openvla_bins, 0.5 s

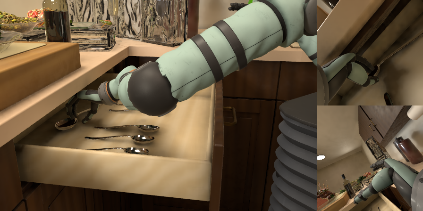R 259 -289 995, -90 12 -43, -40 -63 66, 81, tips 13 -10 103, 18 89 104, 3 90 105. L -227 34 910, -43 81 40, 87 49 -5, 20, tips 13 -23 104, 18 -55 105, 3 -55 105. Camera 370, 0 -94 -34

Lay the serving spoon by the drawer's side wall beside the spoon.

128 128 128 128 128 128 255 128 128 128 128 128 128 128 128 128 115 124 155 129 133 135 62 128 128 128 128 128 128 128 128 128
